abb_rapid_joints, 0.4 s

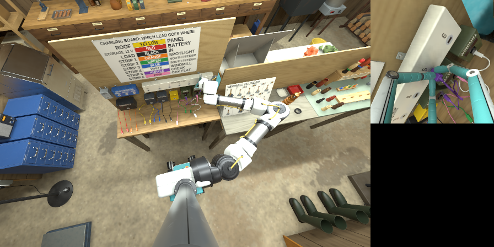R joints 104 65 -110 125 45 -64 -103, 664 -290 251, 71 -4 -70, -70 4 -71, 6, tips 0 2 191, 13 4 197, -10 6 197. Torso joints 428. Base. Camera 31 -24 1048, 37 -9 -93, -24 -97 -1
MoveAbsJ [103.8,65.4,-110.1,125.4,45.3,-63.6,-103.3], vmax, fine, tool0;
g_MoveTo 5.8;
Set_thumb [0.0,2.2,191.3];
Set_index [13.1,3.6,197.3];
Set_middle [-10.4,6.3,196.8];
Set_torso [427.9];
Set_base [0.0,0.0,0.0];

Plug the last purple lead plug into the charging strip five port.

MoveAbsJ [103.4,64.6,-110.1,124.0,44.9,-62.8,-103.4], vmax, fine, tool0;
g_MoveTo 19.4;
Set_thumb [0.0,7.2,189.3];
Set_index [-18.0,-10.5,183.2];
Set_middle [18.3,-9.5,182.8];
Set_base [0.0,0.1,0.0];
